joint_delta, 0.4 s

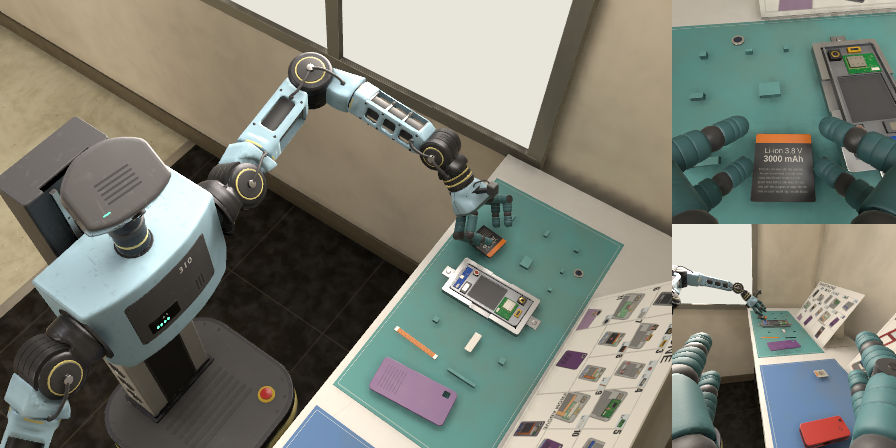R joints 24 57 31 98 -43 93 -132, 391 -335 289, 27 96 -7, 96 -26 10, 112, tips 19 -66 131, 19 66 131, -19 66 131, -19 -66 131. L joints 40 106 -50 101 -65 32 -108, 512 519 44, 74 -11 -66, -14 -99 0, 49, tips 19 32 116, 19 -33 116, -19 -32 116, -19 32 116. Torso joints 521. Base. Camera 763 -325 1290, -36 45 -82, 80 59 -3

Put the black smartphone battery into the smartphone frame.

L493490481497499475490500t500500500i500500500m500499500r500501500 B500500500
